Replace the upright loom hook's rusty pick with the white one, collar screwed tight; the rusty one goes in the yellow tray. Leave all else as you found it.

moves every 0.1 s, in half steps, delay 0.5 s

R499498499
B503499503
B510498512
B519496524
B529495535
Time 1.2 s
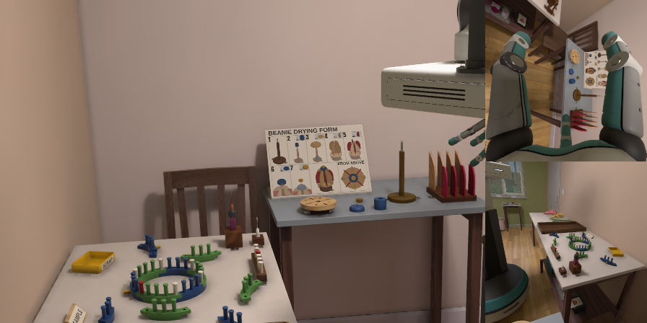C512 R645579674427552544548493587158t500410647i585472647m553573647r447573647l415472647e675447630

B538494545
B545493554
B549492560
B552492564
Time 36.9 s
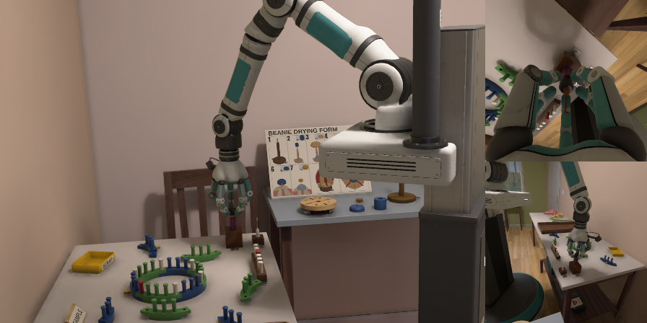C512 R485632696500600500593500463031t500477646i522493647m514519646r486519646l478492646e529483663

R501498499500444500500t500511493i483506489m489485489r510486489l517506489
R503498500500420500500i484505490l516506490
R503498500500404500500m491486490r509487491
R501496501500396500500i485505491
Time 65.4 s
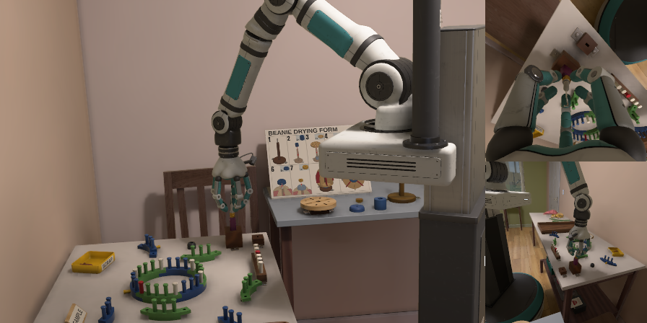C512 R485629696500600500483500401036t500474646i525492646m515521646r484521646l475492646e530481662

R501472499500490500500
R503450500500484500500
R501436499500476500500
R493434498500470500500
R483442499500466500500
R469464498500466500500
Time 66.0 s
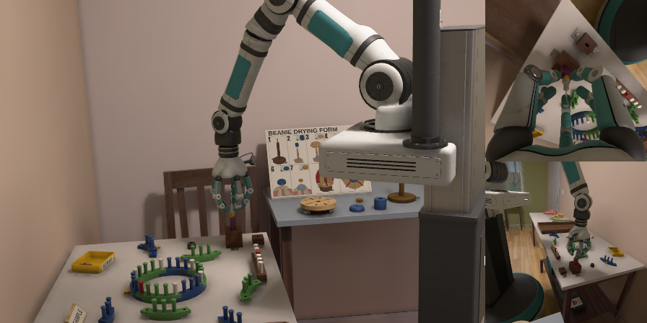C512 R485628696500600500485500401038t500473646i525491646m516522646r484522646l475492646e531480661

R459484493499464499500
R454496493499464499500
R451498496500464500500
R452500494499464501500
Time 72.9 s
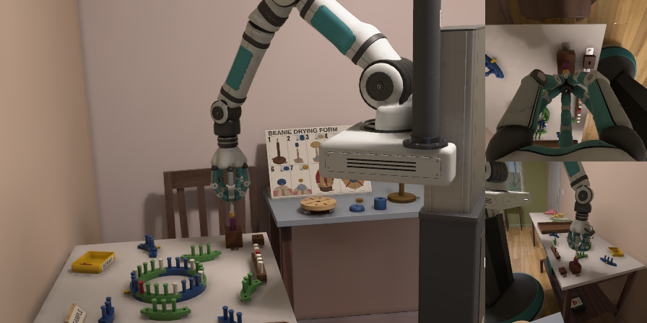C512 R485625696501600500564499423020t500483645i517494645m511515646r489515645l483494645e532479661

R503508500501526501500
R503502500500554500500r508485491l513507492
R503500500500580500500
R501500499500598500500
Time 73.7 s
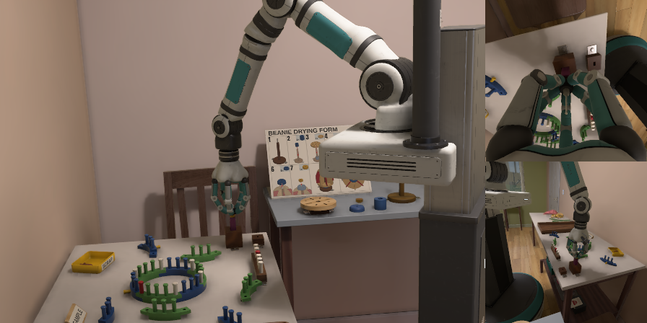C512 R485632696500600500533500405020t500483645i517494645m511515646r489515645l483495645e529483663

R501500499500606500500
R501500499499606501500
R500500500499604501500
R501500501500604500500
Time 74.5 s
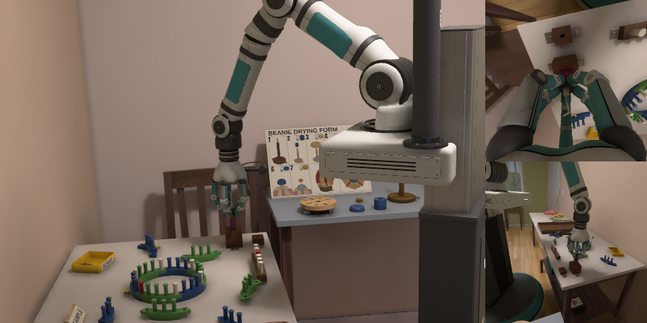C512 R485632696500600500406500467020t500483645i517494645m511515645r489515645l483495645e529483663

R501500501500606500500
R503500500500604500500i486507491r507485491l513505493
R501500499500604500500
R503500500500606500500
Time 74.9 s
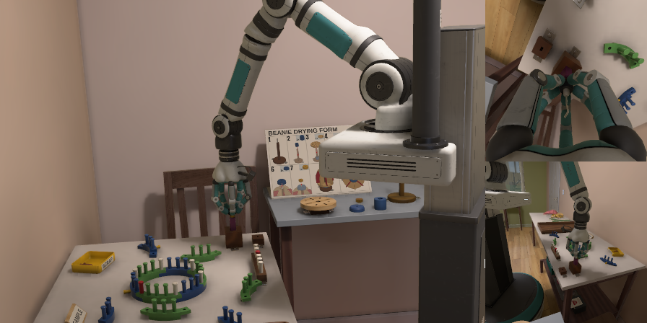C512 R485632696500600500410500543020t500483645i517494645m511515645r489515645l483495645e529483663

R501500501501606501500
R501500501501606501500
R503500500500606500500
R503500500500606500500
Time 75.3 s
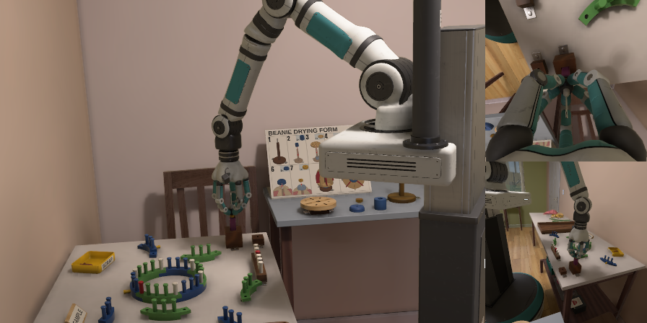C512 R485632696500600500467500594020t500483645i517494645m511515645r489515645l483494645e529484663

R503500500500604500500i486507492r508486491l514507492
R503500500500604500500
R503500500500606500500
R503500500501606501500
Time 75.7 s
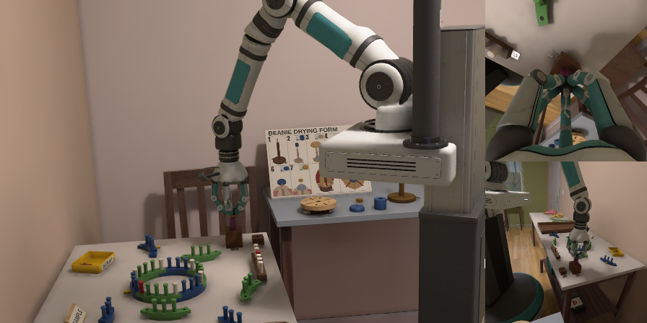C512 R485632696500600500543500590020t500483645i517494645m510515645r488514645l483494645e529484663

R503500500500604500500t499510495i487506493m492488492r508487492l512506493
R503500500500594500500t500504498i494503497m496494497r504494497l506503497
R503502500500578500500t500499500i500500499m500500501r499500500l500500501
R501500499500550500500i501500500m501500500l499500500
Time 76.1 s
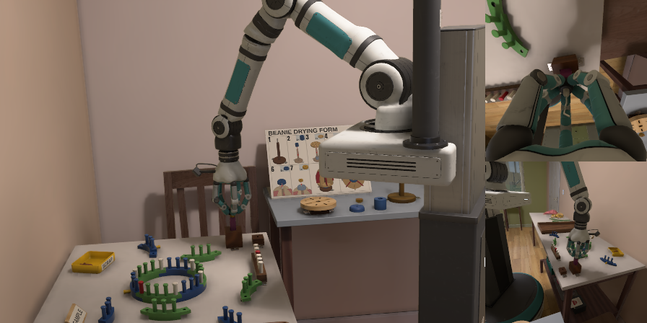C512 R485632696500600500594500533020t500483645i517494645m510515645r489514645l483494645e529484663

Rm500500499r499500500
Rt500499500i501500500m500501499r499500500l499500499
R503500500t500498500i502500500m501502500r499501500l498499500
R503500500t500494500i506499500m503505500r497504500l494498500
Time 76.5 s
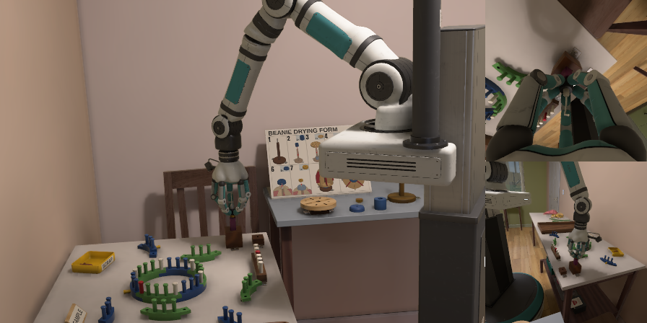C512 R485632696500600500594500466022t500482646i518494646m511516646r488515646l482494646e529484663

Rt500494500m504505500r497505499
Rr498504501l496499501
Rt500498501i502499501m502502501r499503501
R501498499500482500500t500499501l499500501
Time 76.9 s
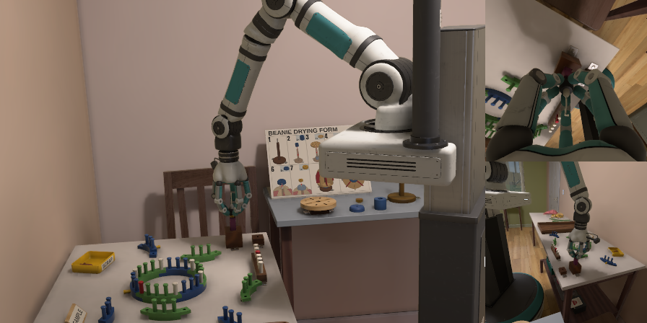C512 R485633696500600500591500458025t500480646i519493646m512517646r487516646l480494646e528484663

R501498499500454500500i501499501
R501498501500426500500
R501498501500406500500
R503498500500398500500
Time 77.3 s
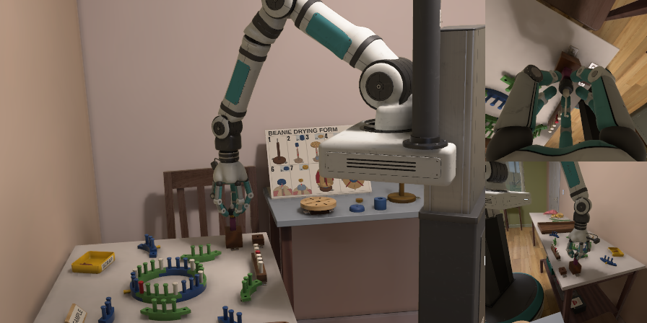C512 R485633696500600500591500458037t500474646i524492646m515522646r484521647l475492646e528484663

R503498500499396501500
R503498500499396501500
R501498499500396500500
R501498499500396500500
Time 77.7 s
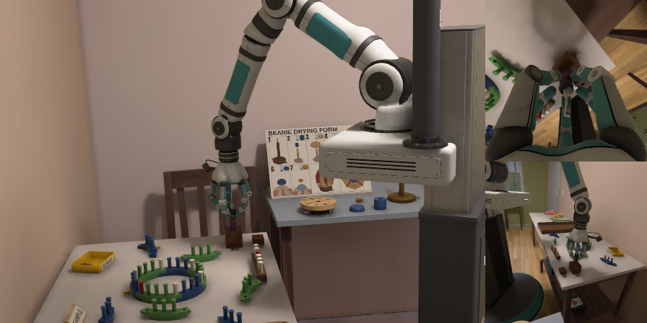C512 R485633696501600500600499507038t500473647i525491647m516522647r485522647l475492647e528484663

R501498501500394500500
R501498501500394500500
R503498500500396500500
R501498499499396501500
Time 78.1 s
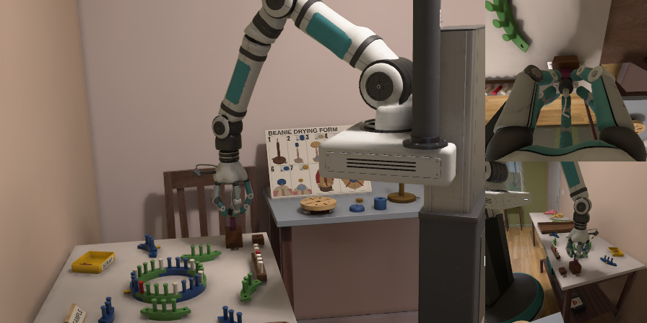C512 R485633696500600500566500575038t500473647i525491647m516522647r485522647l475492647e528484663

R501498499499396501500
R501498501500396500500
R501498501500394500500
R503498500500394500500
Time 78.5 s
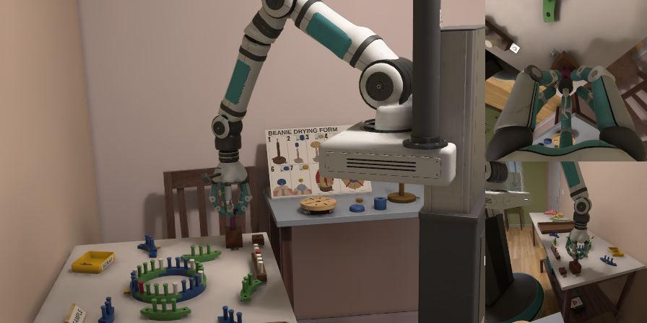C512 R485633696500600500493500600038t500473647i525491647m516522647r485522647l475492647e529484663

R503498500500396500500
R503498500500396500500
R501498499500396500500
R501498499500396500500
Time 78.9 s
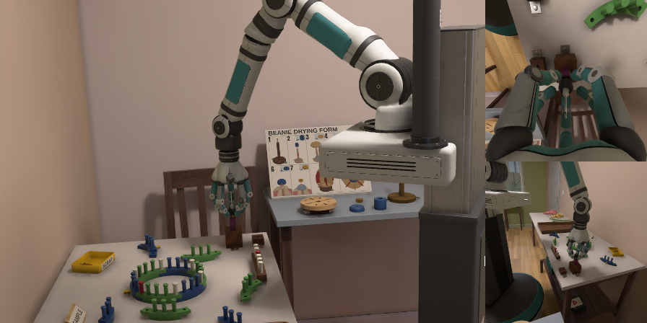C512 R485632696500600500424500565038t500473647i525491647m516522647r485522647l475492647e529484663

R500498500500396500500
R501498501500394500500
R503498500500394500500
R503498500500396500500
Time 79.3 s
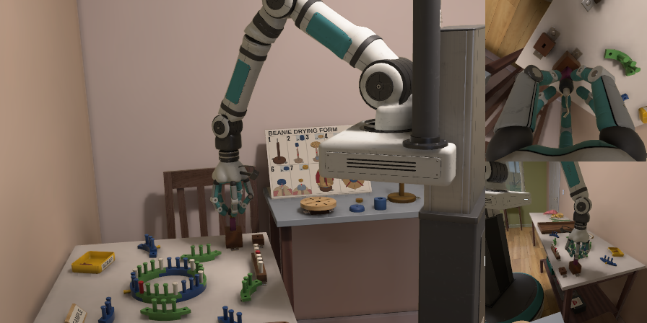C512 R485632696500600500400500493038t500473647i525491647m516522647r485522647l475492647e529484663

R501498499500396500500
R501498499500396500500
R503498500499396501500
R501498501499394501500
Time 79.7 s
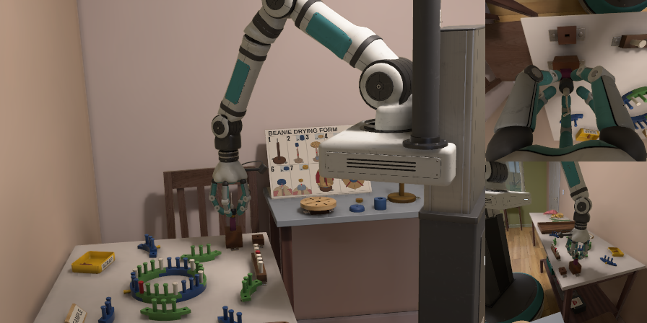C512 R485632696501600500435500424038t500473647i525491647m516522647r485522647l475492647e529484663

R501498501500402500500t500504500i497501500m498497500r502497500l503501500
R501498499501418501500t500505500i495502500m496494500r503496500l505502500
R501496499501442501500t500506500i495502500r503496500l505502500
R503496500500472500500t500506500i495502500m497495500r503495500l506502500
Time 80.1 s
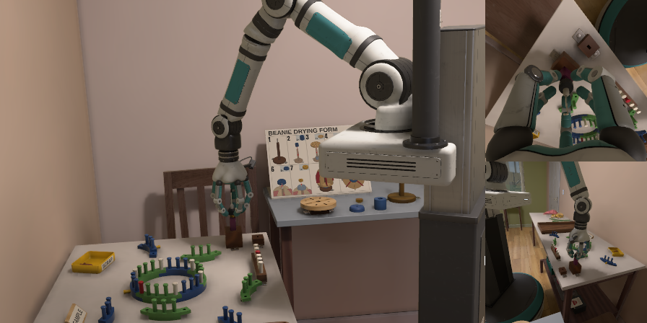C512 R485632696501600500507500400038t500473647i525491647m516522647r485522647l475492647e529484663

Rt500505500i495502500m497495500r503495500l506502500
Rt500502499i497501499m498498499r501498499l503501499
R501500499500514500500t500506496i492503495m495493495r505493495l508502495
R501500499500540500500t500510494i487504492m491488491r508488492l514504491
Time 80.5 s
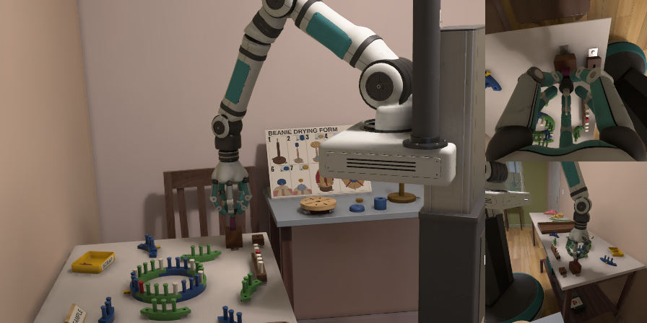C512 R485632696500600500563500422028t500478647i522493647m513518647r487518647l478493647e529483663

R501498501500566500500t500512494i484506491m489486490r510486491l517505490
R501498501500588500500t500508496i490504494m493490494r506491494l511503494
R503498500500600500500t500509496i488505494m492489493r507490494l513504493
R501498499500604500500t500510494i487506492m491487491r508488492l515504491
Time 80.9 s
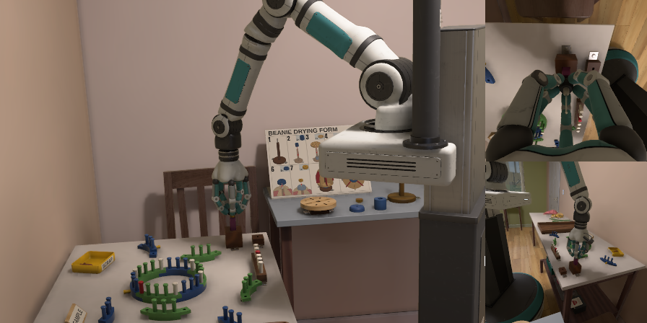C512 R485632696500600500563500422022t500481647i518494646m511516647r489516646l482494647e529483663

R501498499500604500500t500512493i485506491m489486490r509486491l516505490
R503498500500604500500
R501498501501604501500t500511494l516504491
R501498501501606501500
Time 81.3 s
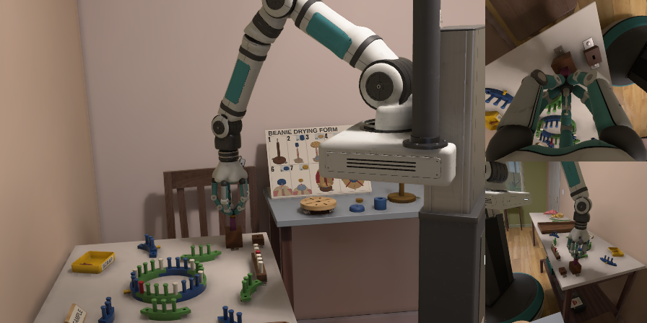C512 R485632696501600500507500400021t500482646i517494646m511515646r490515646l482495646e529484663

R501498499500606500500
R501498499500604500500
R500498500500604500500
R501498501500606500500
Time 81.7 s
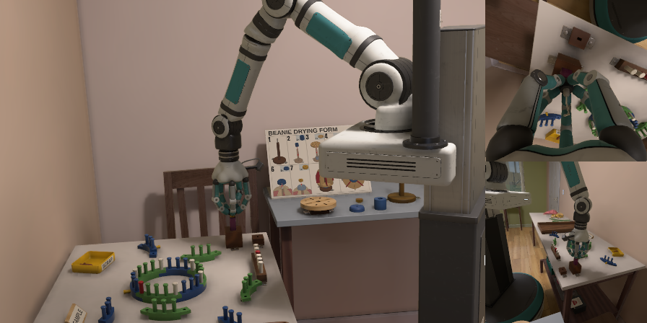C512 R485632696500600500435500424020t500483646i517494646m511515646r490515646l483495646e529484663

R503498500500606500500
R503498500500604500500
R501498499500604500500
R500498500500604500500
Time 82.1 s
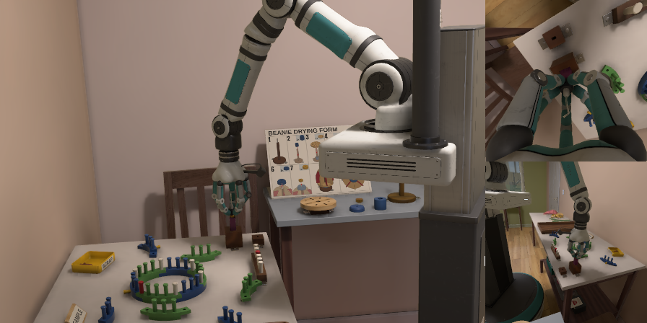C512 R485632696500600500400500493020t500483646i517494646m511515646r490515646l483495646e529484663

R501498501501604501500i486507491m490485490r508486491l516505491
R503498500501606501500
R503498500500606500500
R503498500500604500500
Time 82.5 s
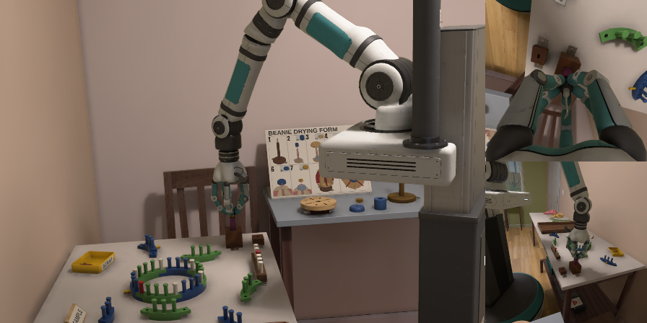C512 R485632696500600500425500566020t500483646i517494646m511515646r490515646l483495646e529484663

R503498500500604500500
R501498499500606500500
R501498501501606501500
R501498501501604501500
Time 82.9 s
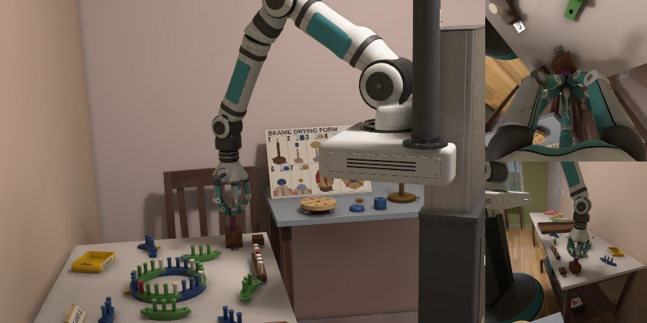C512 R485633696500600500494500600020t500483646i517494646m511515646r490515646l483495646e529484663

R503498500500604500500
R501498499500604500500
R501498499500606500500
R503498500500602500500t500508496i490505495m493489493r506490494l511503494
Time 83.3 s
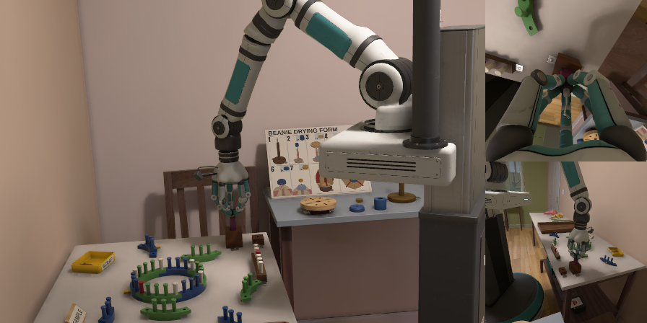C512 R485633696500600500566500575020t500483646i517494645m511515646r489515646l483495646e529484663

R503498500500586500500t500502499i497502499m498497499r502497499l503501499
R503498500500566500500t500499500i501500500m500501500r500501500l499500500
R503498500500538500500
Rt500500499m500501499r499500499
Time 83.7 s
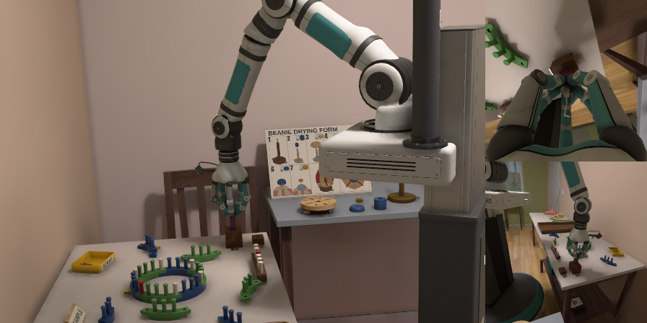C512 R485633696500600500600500506020t500483646i517494645m511515646r489515646l483495646e528484663

Rt500499499i501500499m500501499r499500499l500500499
Rt500497500i503499500m502503500r498502500l497499500
Rt500493500i507498500m504505500r496505500l494497500
Rt500494501
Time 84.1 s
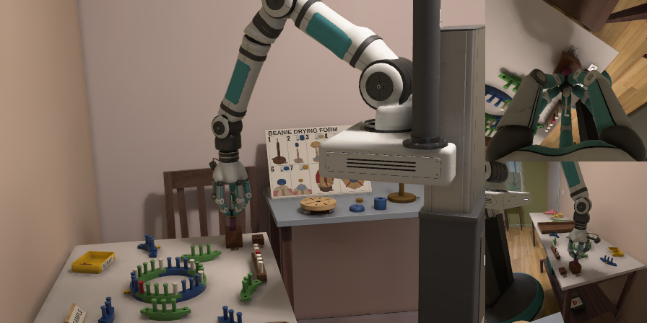C512 R485633696500600500591500458024t500481646i519493646m512516647r489517646l481494646e529484663

Ri504499501
R500498500501490501500m501501501r499501501
R500498500501464501500
R501498499500438500500
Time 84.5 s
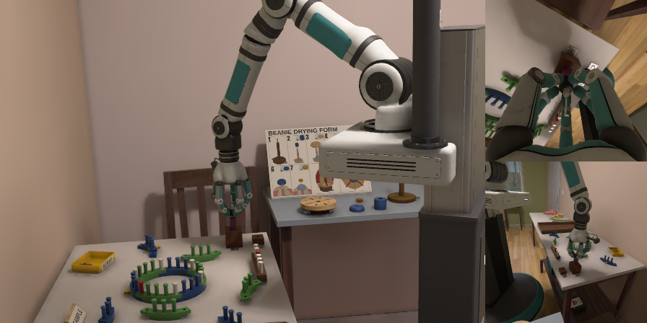C512 R485633696500600500591500457030t500477646i521492646m513519646r487519646l478493646e529484663

R503498500500414500500
R503498500500400500500
R503498500500396500500
R501498499500396500500
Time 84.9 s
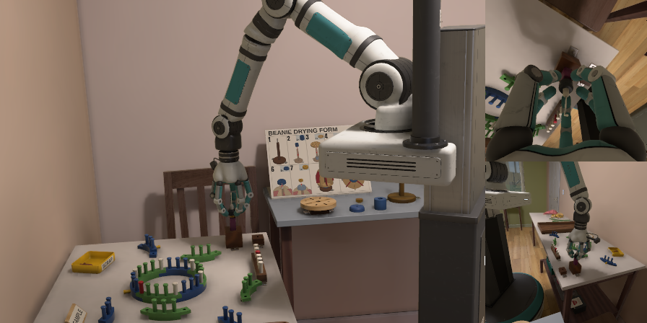C512 R485633696500600500595500469037t500474647i525491647m516522647r484522647l475492646e529484663

R500500500500396500500
R501500501500396500500
R503498500500396500500
R503498500500394500500
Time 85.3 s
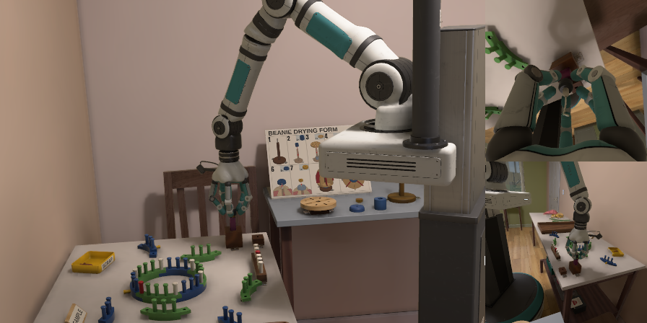C512 R485632696500600500593500537037t500474647i525491647m516522647r484522647l475492646e529484663

R503498500500394500500
R503498500500396500500
R501498499500396500500
R500498500500396500500
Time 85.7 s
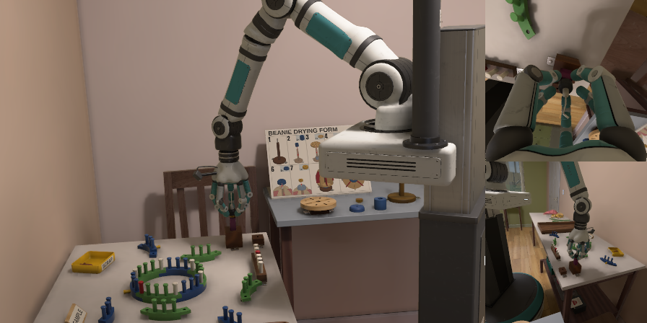C512 R485633696500600500539500592037t500474647i525491647m516522647r484522647l475492646e529484663

R500498500499396499500
R503498500499396499500
R503498500500394500500
R503498500500394500500
